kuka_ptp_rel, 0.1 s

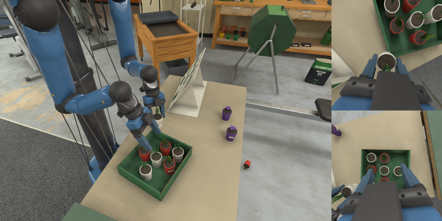R joints 2 -15 135 1 -93 -1, 416 -223 1019, 46 0 -89, -1 -100 -1, 78. L joints -42 -6 117 0 -95 3, 351 -29 945, 19 -17 -97, -63 -77 1, 52. Torso joints 781. Base. Camera 646 -645 1573, -28 70 -65, 93 35 -3

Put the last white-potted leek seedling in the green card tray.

L: PTP_REL {A1 -2.53, A2 2.69, A3 -3.46, A4 -0.92, A5 0.99, A6 1.34}
L: GRIP(50.0)
